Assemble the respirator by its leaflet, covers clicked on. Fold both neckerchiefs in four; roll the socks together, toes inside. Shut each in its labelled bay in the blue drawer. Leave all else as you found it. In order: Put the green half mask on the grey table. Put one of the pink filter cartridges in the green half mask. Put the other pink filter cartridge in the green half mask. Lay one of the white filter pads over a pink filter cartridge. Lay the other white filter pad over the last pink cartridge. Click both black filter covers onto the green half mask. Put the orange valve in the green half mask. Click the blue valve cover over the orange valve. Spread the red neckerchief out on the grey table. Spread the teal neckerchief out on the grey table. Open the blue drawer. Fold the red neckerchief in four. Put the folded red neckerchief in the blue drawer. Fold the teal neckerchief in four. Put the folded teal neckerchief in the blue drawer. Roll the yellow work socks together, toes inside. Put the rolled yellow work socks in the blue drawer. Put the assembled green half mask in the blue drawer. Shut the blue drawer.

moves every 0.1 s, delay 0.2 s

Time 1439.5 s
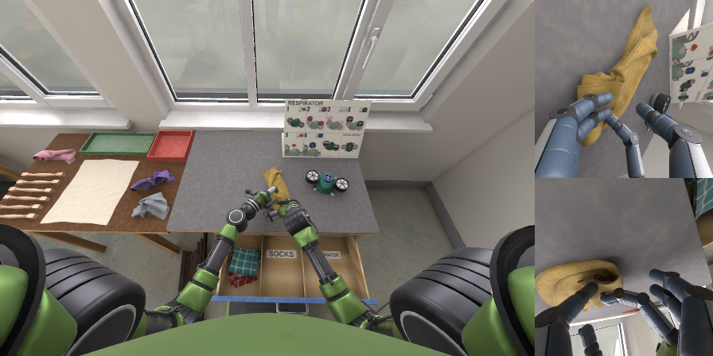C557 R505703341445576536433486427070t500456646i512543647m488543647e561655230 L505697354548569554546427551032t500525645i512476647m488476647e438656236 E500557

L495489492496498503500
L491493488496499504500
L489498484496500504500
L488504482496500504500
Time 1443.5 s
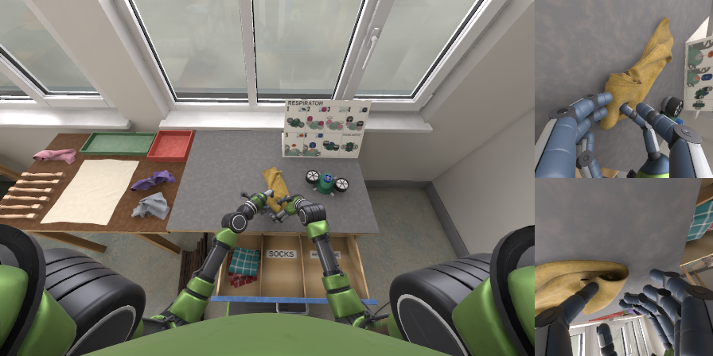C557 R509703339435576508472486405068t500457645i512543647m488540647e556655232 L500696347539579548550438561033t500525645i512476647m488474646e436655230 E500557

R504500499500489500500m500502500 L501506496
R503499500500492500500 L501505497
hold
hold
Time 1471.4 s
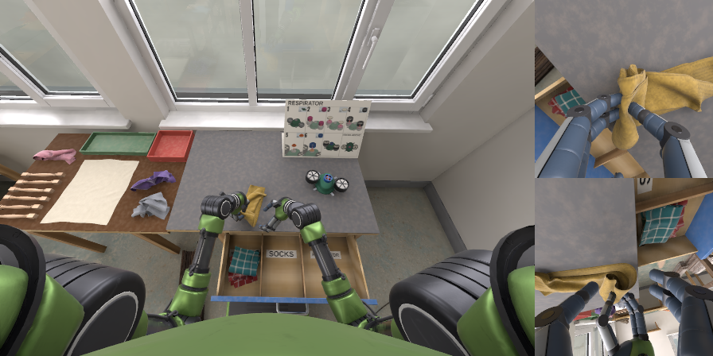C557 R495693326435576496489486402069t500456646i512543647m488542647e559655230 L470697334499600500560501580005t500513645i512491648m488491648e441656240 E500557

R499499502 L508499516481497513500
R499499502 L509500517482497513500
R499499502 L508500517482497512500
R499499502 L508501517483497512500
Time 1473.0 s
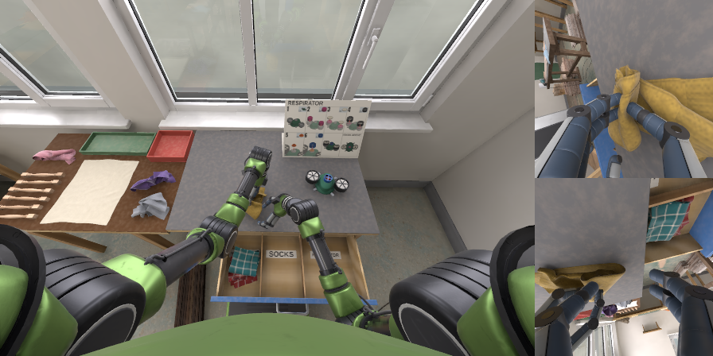C557 R496693327435576496490486401069t500456646i512543647m488542647e561656231 L479700346463570439536572559004t500512644i512491648m488490648e463644289 E500557

R493499499500498500500
R486499499500496501500
R479500499500496501500
R476501500
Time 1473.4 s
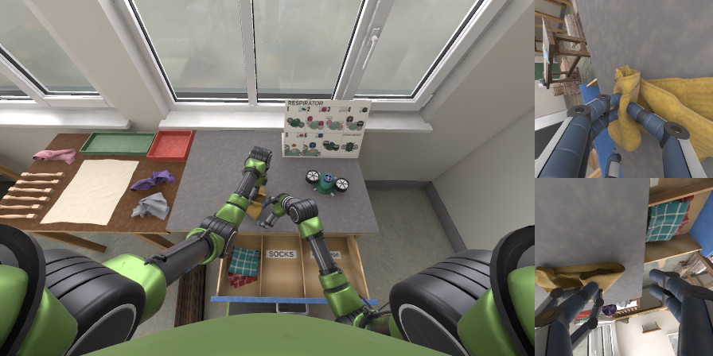C557 R492693329435576495491486401069t500456646i512543647m488542647e558656234 L477699348462570439537572559004t500512644i512491648m488490648e460643291 E500557

R478503501
R481506502
R486509502
R491510501
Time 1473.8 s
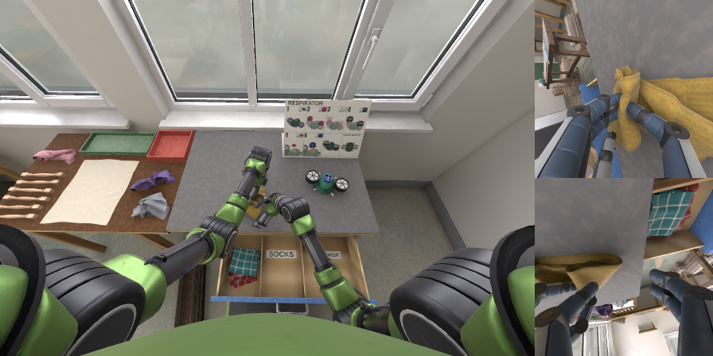C557 R487694327435576493494486401069t500456646i512543647m488542647e560657236 L479700346463570439536572559004t500512644i512491648m488490648e463644289 E500557

R496508500
hold
hold
hold
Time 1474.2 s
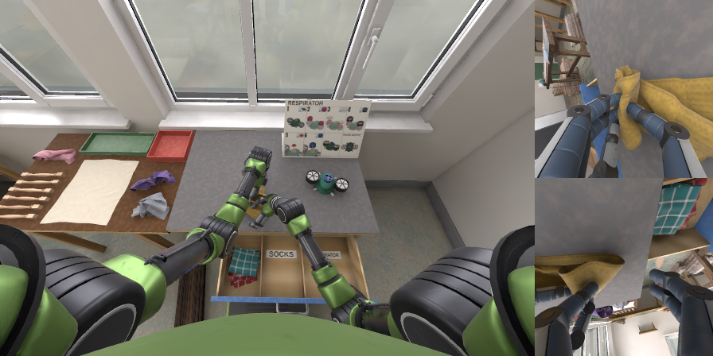C557 R485697327435576493494486401069t500456646i512543647m488542647e560657237 L479700346463570439536572559004t500512644i512491648m488491648e463644289 E500557

hold
R499502499500499500500
R499504499500499499500
R499506499
R500507499t500499500
R500507499
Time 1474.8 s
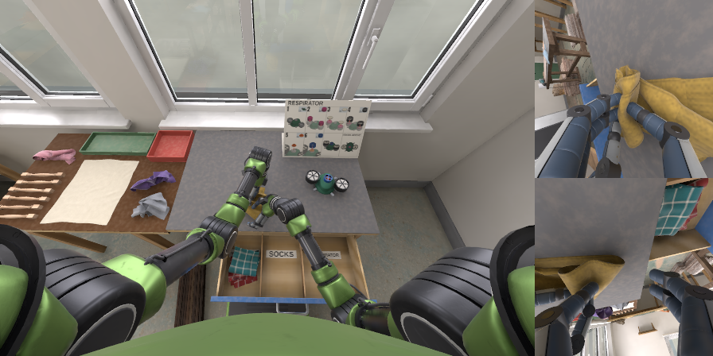C557 R482698330435576493494486401069t500456646i512543647m488542647e556656239 L477700348462570439537572559004t500512644i512491648m488491648e460643291 E500557

R500506499
R500506499
R500505499
R500505499
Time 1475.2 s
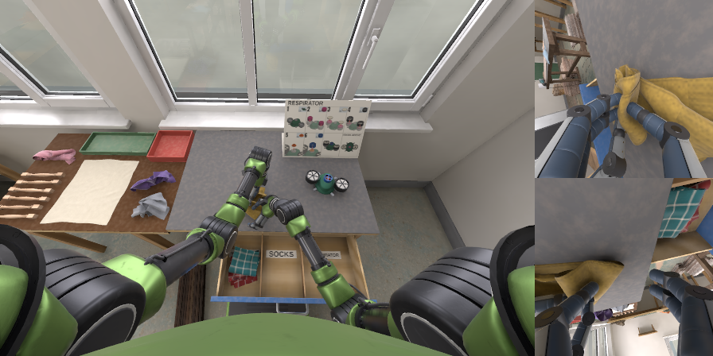C557 R482700330436576493494486401069t500456646i512543647m488542647e556656239 L477700348462570439537572559004t500512644i512491648m488491648e460643291 E500557

R500505499
R499505499
R499504499
R500499499t500498500
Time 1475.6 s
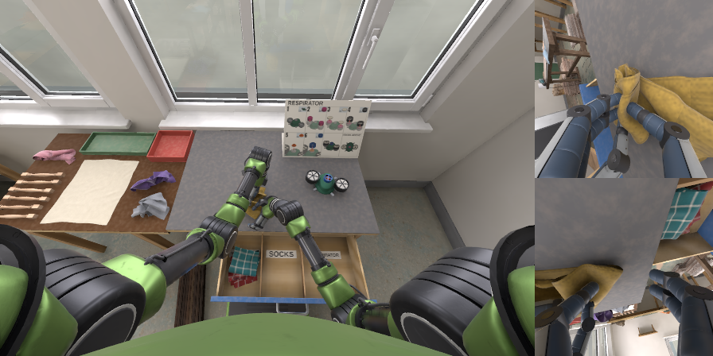C557 R483702330436576493494486401069t500457645i512543647m488542647e557656239 L477700348462570439537572559004t500512644i512491648m488491648e460643291 E500557

hold
hold
hold
hold
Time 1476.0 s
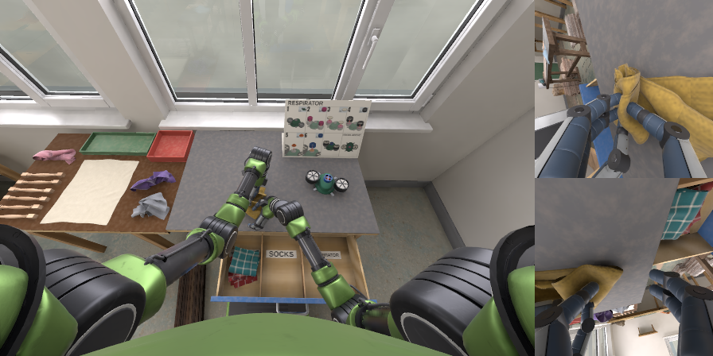C557 R483702330436576493494486401070t500456645i512543647m488542647e557656239 L477700348462570439537572559004t500512644i512491648m488491648e460643291 E500557

Rt500498500
Rt500497500
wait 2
R499500499 L499499499504500498500t500485494i500516492m500514493
L499499499508500495500t500494497i500507495m500505496
L499499499513500492500t500507500i500493498m500492498
L499498498516500490500t500514501i500485498m500485499
L500497499518500489500t500514502i500484500m500484500
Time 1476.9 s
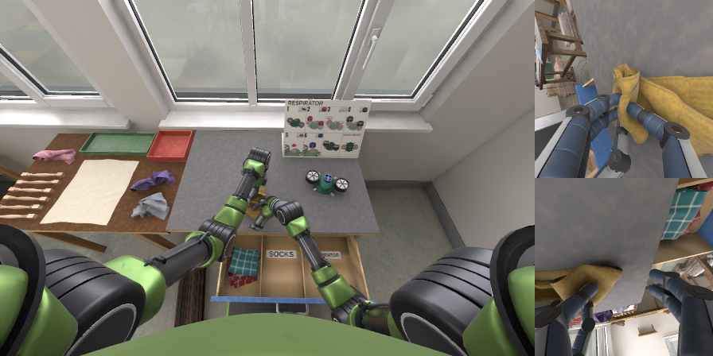C557 R485702327436576493495486401070t500455645i512543647m488542647e560657237 L479700346466576444539565565007t500513644i512489647m488489647e461646284 E500557

L500497499519500488500t500510501i500488500m500489500
Rt500499501 L500497500519499488500t500504500i500496500m500496500
Rt500500501 L500497500520500488500t500501500
L500497500520500488500t500499500
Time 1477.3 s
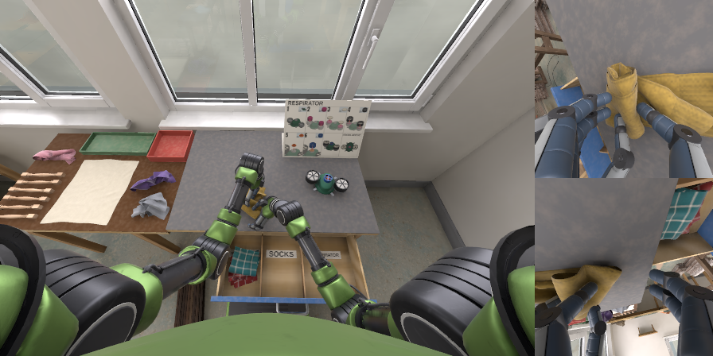C557 R483702330436576493494486401071t500455645i512543647m488542647e557656239 L477699349477590463547544577036t500527646i512474647m488475646e453651275 E500557

L500496500520500488500
L500496500520500487500
L501496500520500487500
Rt500500499 L501495500519500488500
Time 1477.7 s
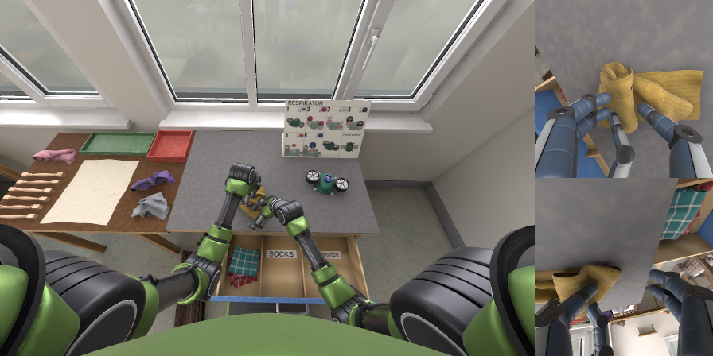C557 R483702330436576493494486401070t500455646i512543647m488542647e557656239 L478698350491598485552517584035t500526646i512474647m488475646e448655262 E500557

L500494500518500489500
Rt500501499 L499493499518500489500
L499492497518500489500
L498491495517500490500
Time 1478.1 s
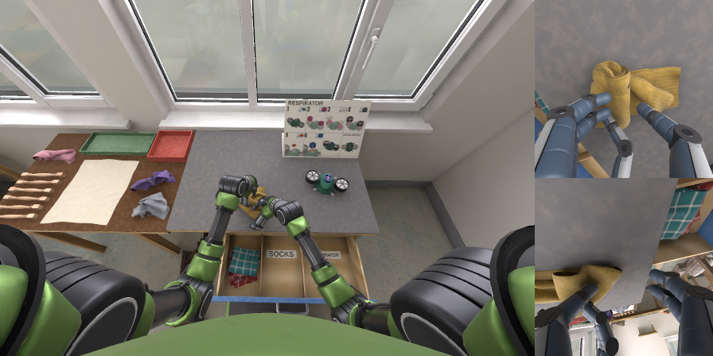C557 R483702330436576493494486401070t500456645i512543647m488542647e557656239 L478697351505600507552492585035t500526646i512474647m488475646e444656250 E500557

L497491494516500491500
L497493495511500493500
hold
R500500500
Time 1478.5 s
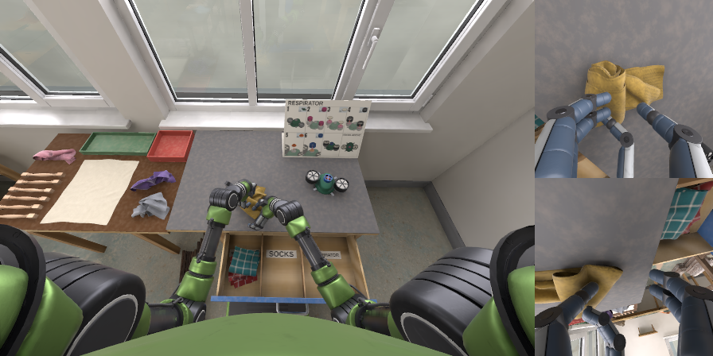C557 R483702330436576493494486401069t500456645i512543647m488542647e557656240 L478694350515596525550471581035t500526646i512474647m488475646e441656238 E500557

hold
Rt500499501
hold
hold
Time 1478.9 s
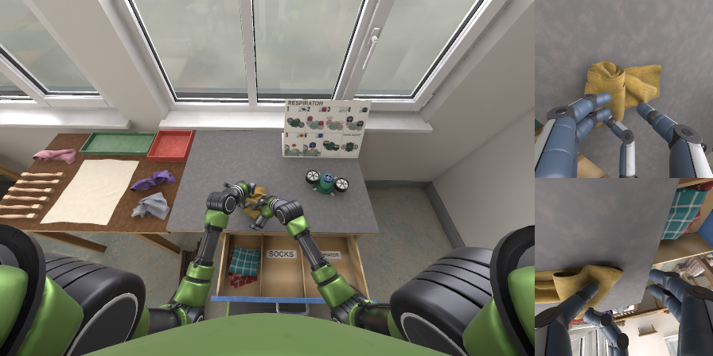C557 R483702330436576493494486401069t500456645i512543647m488542647e557656240 L478694350517595526550469581035t500526646i512474647m488475646e441656237 E500557

R500495498 L499497495505501498500t500502500i500499500m500498500
R501490498500500501500 L496495491510502495500
R502486499 L493495486513503492500
R504484501 L490497483514504491500i500499500
R504485506 L487501481514505490500
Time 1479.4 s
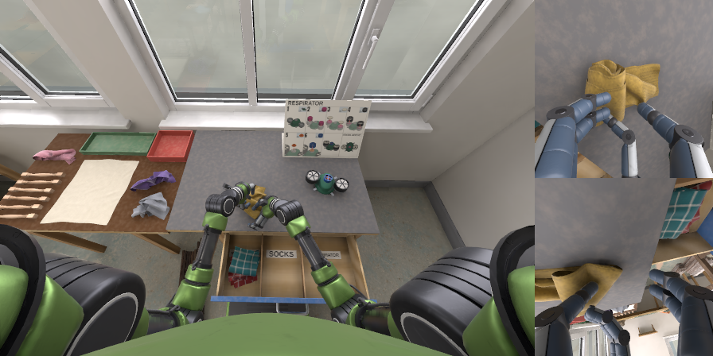C557 R483700330435576493494486401070t500456646i512543647m488542647e557656239 L477693348520592532550462578037t500528646i512474647m488473646e440655231 E500557

R505489509 L486506480513505491500
R503495511 L487511481512505492500
R502501511 L489515483510505493500
R500506508 L492517488508505494500
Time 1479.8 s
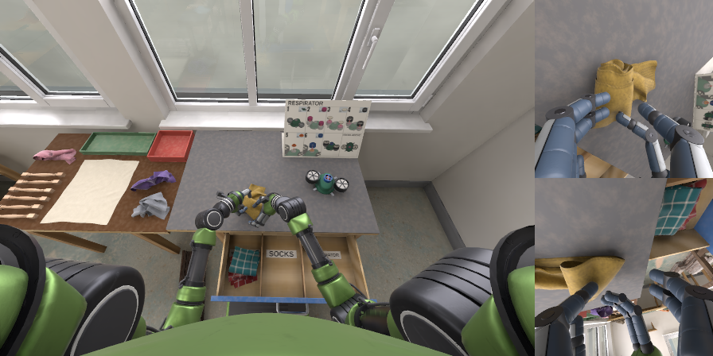C557 R484696332435576493494486401070t500455646i512543647m488542647e556656241 L473693343532584544549445568038t500528646i512473647m488473646e441652219 E500557

R499509505 L495516492506504496500
R499507502
L499505497
hold
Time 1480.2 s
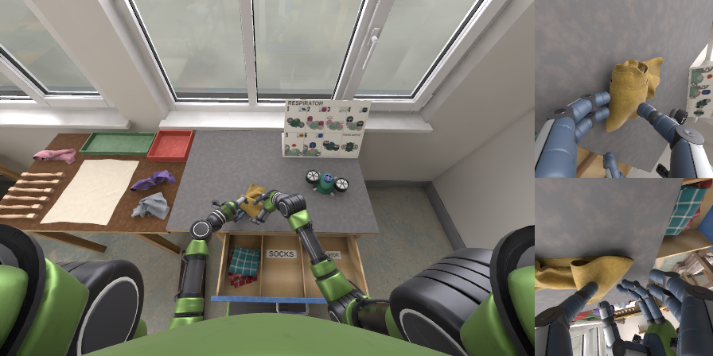C557 R484698335435576493494486401070t500455646i512543647m488542647e555656243 L471699339540577550549436560038t500528646i512473647m488473646e445651216 E500557

hold
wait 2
R500502499
R501504499
R501506499
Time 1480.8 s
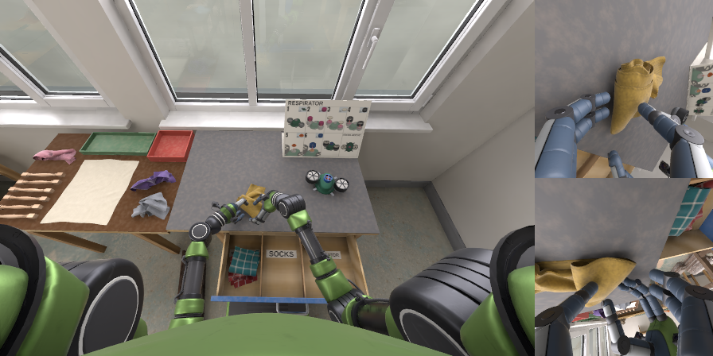C557 R484698335435576493494486401070t500455646i512543647m488542647e555656243 L470700338540577550549436559038t500528646i512473647m488473646e445651216 E500557

R501506499
R500505499
R500505500
R500504500
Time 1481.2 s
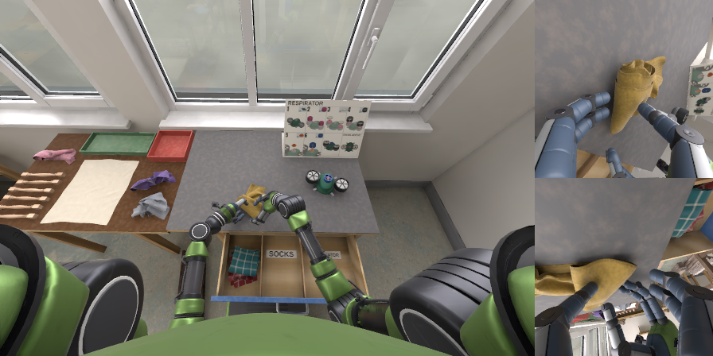C557 R484700335435576493494486401070t500455646i512543647m488542647e555656243 L471700338540577550549436559038t500528646i512473647m488473646e445651216 E500557

R500504500t500501499
R500504499
R500504499500500499500
R500504499
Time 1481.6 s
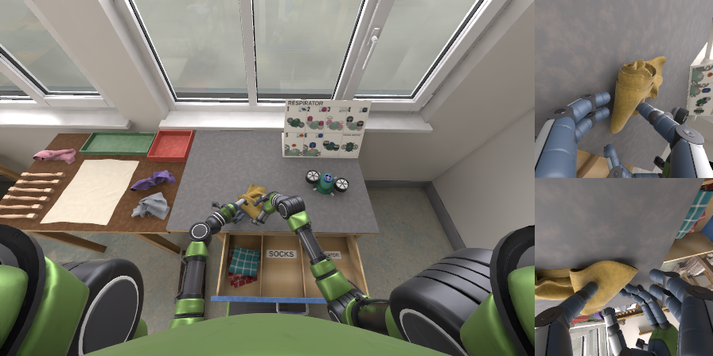C557 R484702335435576493494486401069t500456646i512543647m488542647e555656243 L471700338540577550549436559038t500528646i512473647m488473646e445651216 E500557

R500503499
R500503499500500500500
R500499499
hold
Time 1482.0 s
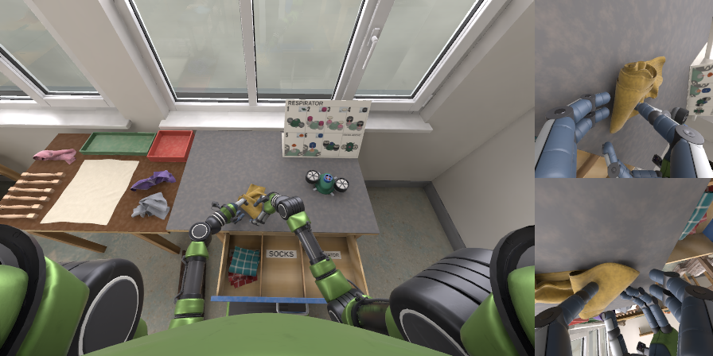C557 R484703335435576493494486401069t500457645i512543647m488542647e555656243 L471700338540577550549436559038t500528646i512473647m488473646e445651216 E500557

Rt500499501
hold
hold
hold
L500502501501500499500
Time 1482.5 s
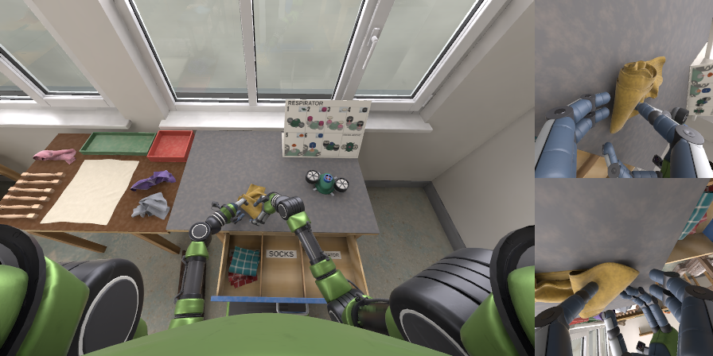C557 R484702335435576494494486401069t500456646i512543647m488542647e555656243 L471700338540577550549436559038t500528646i512473647m488473646e445651216 E500557

L500505502501500498500
L501506504
L503505506501501499500
L505503508
L506501510
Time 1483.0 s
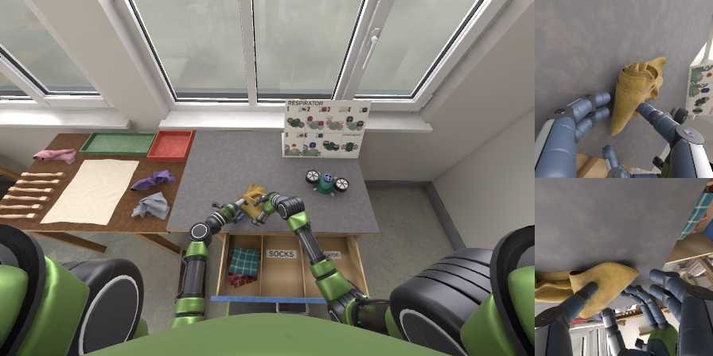C557 R484702335435576494494486401070t500456646i512543647m488542647e555656243 L471701339542576550548435559038t500528646i512473647m488473646e445652217 E500557

Rt500499500 L507500510
L507499510
L507499510
L506499509
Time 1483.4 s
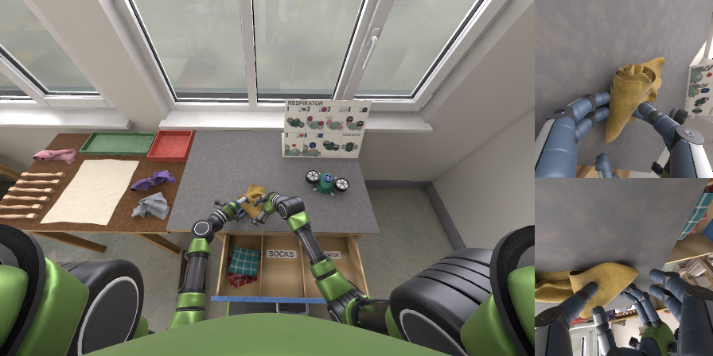C557 R484702335435576494494486401070t500456646i512543647m488542647e555656243 L473702343542575550548434558038t500528646i512473647m488473646e444653221 E500557

hold
L502500502
hold
hold
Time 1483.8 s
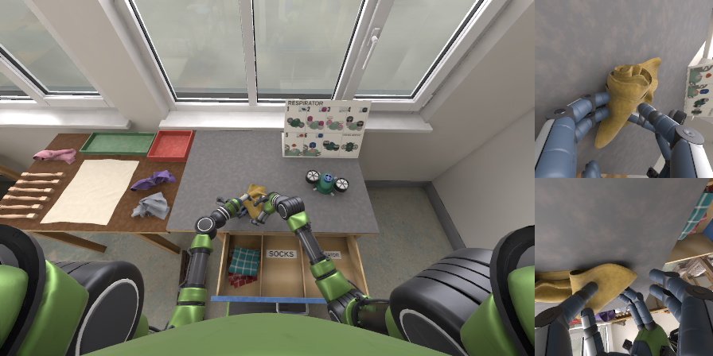C557 R484702335435576494494486401070t500455646i512543647m488542647e555656243 L474702346542575550548434558038t500528646i512473647m488473646e443653223 E500557

hold
L501500502500499500500t500495500i500505500m500505500
Rt500501500 L502501503
Rt500501499 L502502504t500495500i500505500
L502502503502500499500t500495500i500505500m500505500
L502502502503500498500t500495500i500505500
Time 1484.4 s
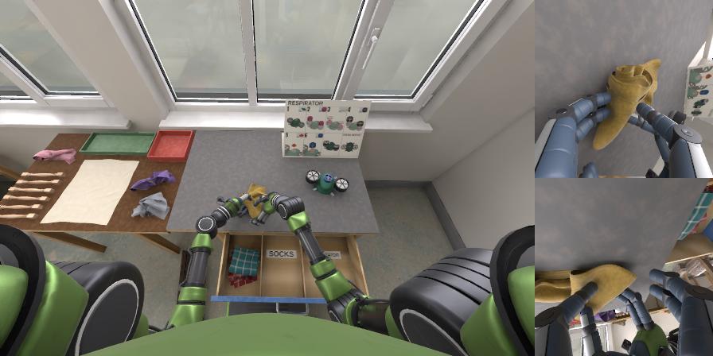C557 R484702335435576494494486401070t500455646i512543647m488542647e555656243 L475702346542576551548434558031t500524646i512477646m488476646e443654224 E500557

L501502500504500497500t500495500i500505500m500504500
R500500499 L500502499504500497500t500495500i500505500m500505500
Rt500501501 L500502499503500497500t500494500i500505500
L500502498503500497500t500494500i500505500m500504500
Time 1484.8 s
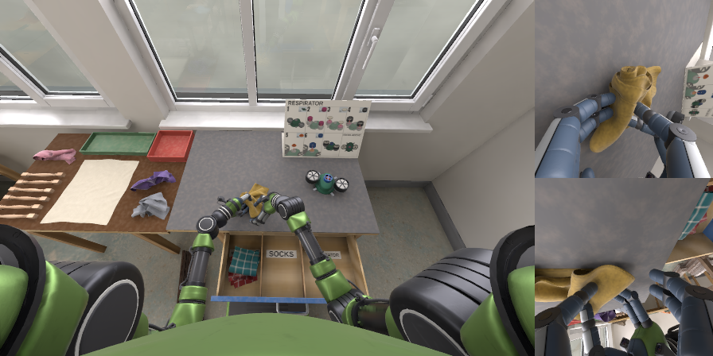C557 R484702335435576494494486401070t500455645i512543647m488542647e555656243 L475703347543573553546432556022t500519646i512482647m488479646e443654224 E500557

L499502498t500494499i500505500m500505500
Rt500502501 Lt500493499i500506499
L500501499501500499500t500498499i500507499m500505500
Li500507499m500506500
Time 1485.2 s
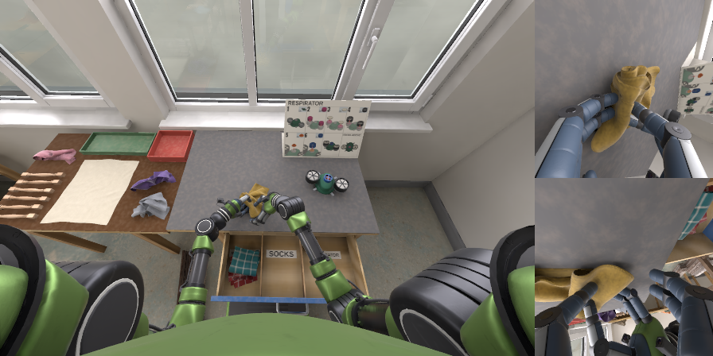C557 R484702335435576494494486401070t500455645i512543647m488542647e555656243 L475703347545570555545429554015t500516646i512485647m488482647e443654223 E500557

Rt500502500 Li500507499m500501499
Li500507499
Lt500497499i500508499
Li500508499
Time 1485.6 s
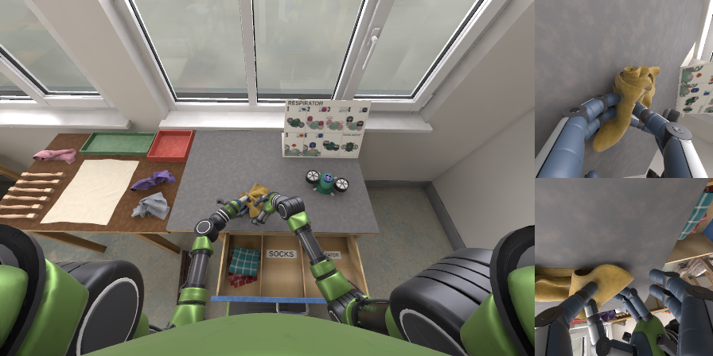C557 R484702336435576494494487401070t500456646i512543647m488542647e555656243 L475703347546569555544428554015t500517646i512488648m488482646e443653223 E500557

Lt500493497i500506497m500503499
L500500499t500487495i500510495m500508498
Lt500481492i500514493m500512496
Lt500482492i500515493m500513496
hold
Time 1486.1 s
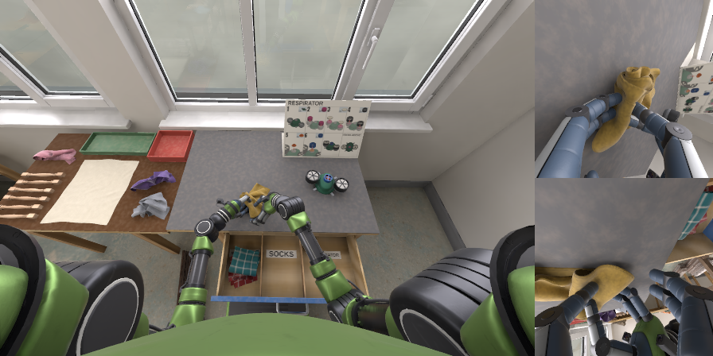C557 R484702335435576494494487401069t500456646i512543647m488542647e555656243 L475703346546570555544428554012t500515645i512489648m488483646e443653223 E500557

hold
Lm500511496
hold
Rt500501499
hold
hold
Rt500501500
hold
hold
Rt500501501
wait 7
R501497498
R503493497
R507488495
R512483494
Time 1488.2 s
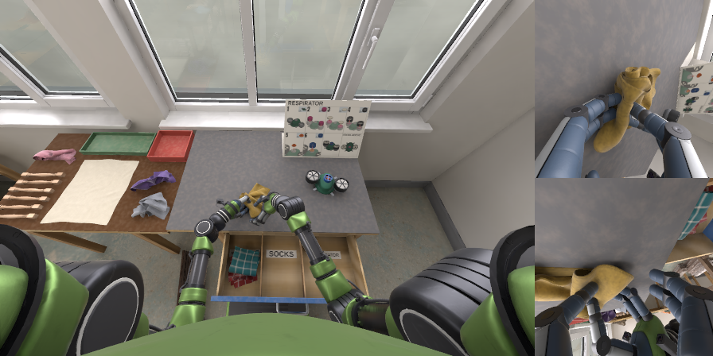C557 R485702335435576494494486401070t500456646i512543647m488542647e555656242 L475703346546570555544428554010t500514645i512489648m488484646e443653223 E500557

R517481493
R519481492t500499500
R514486494
hold
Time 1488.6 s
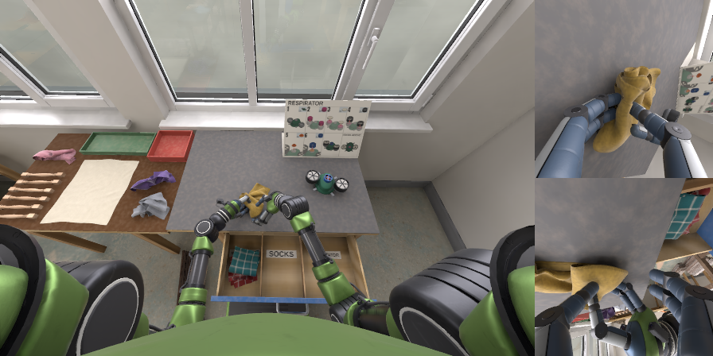C557 R490696333436576493494486401069t500457646i512543647m488543647e556656239 L475703346546569555544428554010t500514645i512488648m488485646e443653223 E500557

hold
hold
hold
hold
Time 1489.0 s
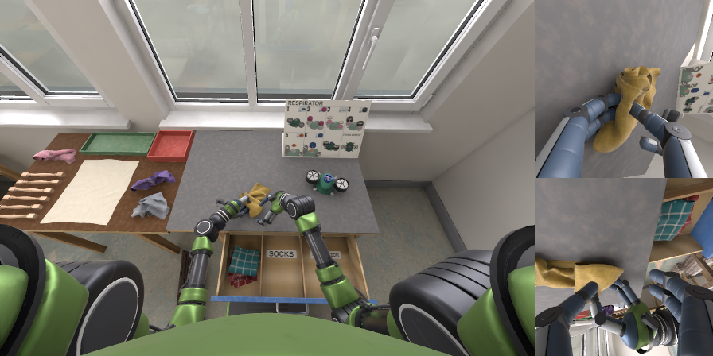C557 R491694332435576493494486401070t500456646i512543647m488543647e556656238 L475703346546569555544428554010t500514645i512488648m488485646e443653223 E500557

R501499499 L499498497498500502500
R503498498500500501500 L498496495496499504500
R504498498 L496494493494499506500
R504498498 L495493491492499507500
R504498498 L493492489490499509500
